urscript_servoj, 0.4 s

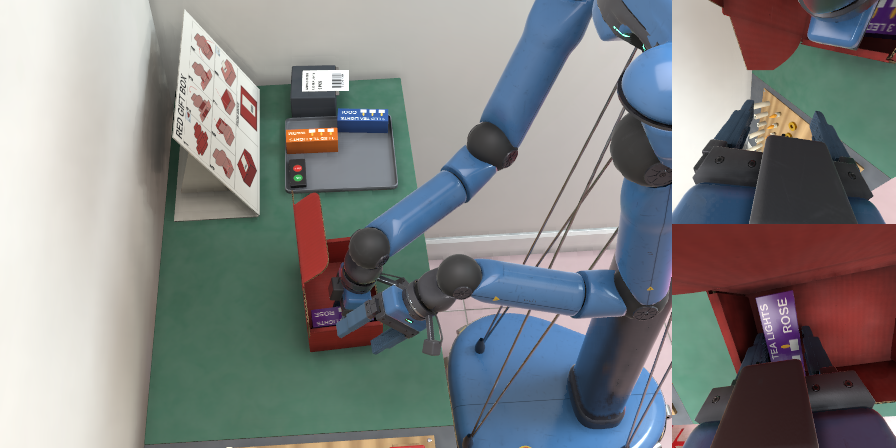R joints -37 22 65 -8 -76 34, 521 83 33, 24 2 -97, 7 -100 0, 50. L joints -2 -16 124 -5 -60 -84, 494 221 177, 74 5 -67, -67 -4 -74, 82. Torso joints 759. Base. Camera 549 1071 1529, -1 -64 -77, -100 5 -3
servoj([-0.6502, 0.3870, 1.1392, -0.1347, -1.3214, 0.5984]) # right
rq_move(119) # right
servoj([-0.0273, -0.2838, 2.1642, -0.0840, -1.0436, -1.4706]) # left
rq_move(32) # left
set_torso([0.759])
set_base([0.000, 0.000, 0.0000])

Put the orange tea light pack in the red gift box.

servoj([-0.6420, 0.3535, 1.3645, -0.1289, -1.5095, 0.5645]) # right
servoj([-0.0284, -0.2847, 2.1654, -0.0851, -1.0435, -1.4695]) # left
set_base([0.000, 0.000, -0.0002])
